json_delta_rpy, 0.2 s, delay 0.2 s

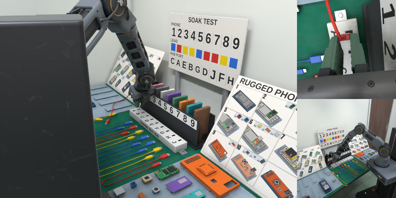R 497 -332 880, 51 3 -86, 26 -96 13, 15. Base. Camera -443 -107 1307, 88 -25 -39, -28 -96 0

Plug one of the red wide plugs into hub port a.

{"arm": {"position": {"x": 2.6, "y": -3.6, "z": -10.9}, "grip": 0.01}}
